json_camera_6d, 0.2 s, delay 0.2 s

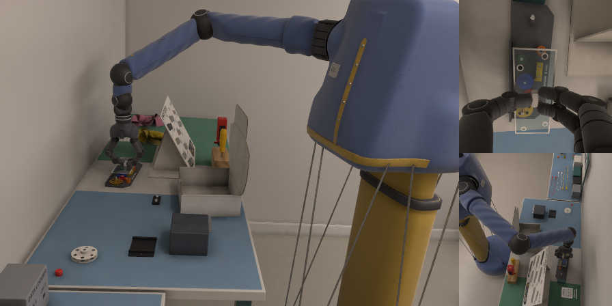R -414 46 1653, -2 95 32, 100 2 1, 8, tips 0 -17 158, 15 13 159, -15 14 160. Camera 666, 8 -94 -32
{"arm": {"position": [-0.414, 0.046, 1.653], "rotation": [0.001, -0.324, 0.946, 1.000, 0.022, 0.007], "gripper": 0.008, "thumb": [0.000, -0.017, 0.158], "index": [0.015, 0.013, 0.159], "middle": [-0.015, 0.014, 0.160]}}

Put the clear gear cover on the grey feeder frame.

{"arm": {"position": [-0.421, 0.055, 1.672], "rotation": [0.008, -0.325, 0.946, 0.999, 0.032, 0.002], "gripper": 0.000, "thumb": [0.000, -0.013, 0.157], "index": [0.015, 0.009, 0.157], "middle": [-0.015, 0.011, 0.158]}}
